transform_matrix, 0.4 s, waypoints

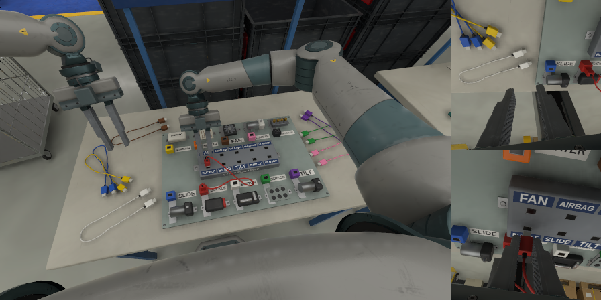R 455 -8 76, -59 0 -81, 1 -100 0, 19. L 471 231 219, -47 -8 -88, 17 -99 0, 33. Base. Head -11 57. Camera 125 -12 644, 53 -10 -84, -19 -98 0
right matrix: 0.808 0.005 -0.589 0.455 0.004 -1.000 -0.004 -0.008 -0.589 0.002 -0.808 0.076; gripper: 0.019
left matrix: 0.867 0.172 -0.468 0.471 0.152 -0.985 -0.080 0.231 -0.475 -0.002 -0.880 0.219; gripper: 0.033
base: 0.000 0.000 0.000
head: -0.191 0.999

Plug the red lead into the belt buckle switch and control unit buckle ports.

right matrix: 0.808 0.005 -0.590 0.455 0.005 -1.000 -0.003 -0.007 -0.590 0.000 -0.808 0.076; gripper: 0.000
left matrix: 0.867 0.161 -0.471 0.471 0.142 -0.987 -0.077 0.230 -0.477 0.000 -0.879 0.219
